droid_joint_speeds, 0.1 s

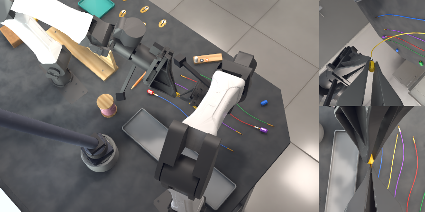R joints 24 0 112 67 58 92, 257 -72 136, -21 49 -85, 93 38 -1, 2. L joints 52 -15 142 -14 76 32, 244 -43 134, 35 -86 -38, 64 52 -57, 11. Camera -44 -473 1073, 22 40 -89, 77 -64 -9

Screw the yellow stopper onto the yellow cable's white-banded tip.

[0.00, 0.00, 0.00, 0.00, 0.00, 0.00, 1.00, 0.36, -0.09, -0.04, 0.09, 0.34, -2.04, 0.89]
